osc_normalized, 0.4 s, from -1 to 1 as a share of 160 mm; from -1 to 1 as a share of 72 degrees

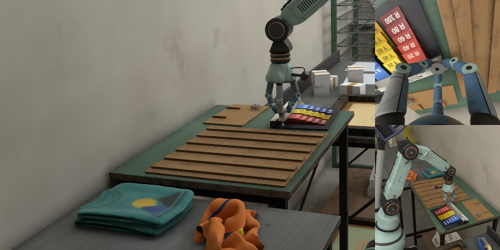R 397 32 61, 0 0 -100, 76 65 0, 24, tips 0 -20 146, 17 9 146, -17 11 146. Base. Camera -210 1828 559, 45 -85 -27, -89 -45 -7

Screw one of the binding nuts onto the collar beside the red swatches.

[-0.001, -0.002, -0.005, -0.004, -0.002, -0.714, 0.87, 0.000, 0.006, -0.003, 0.000, 0.000, 0.000, -0.002, -0.006, 0.002, 0.000, 0.000, 0.000]
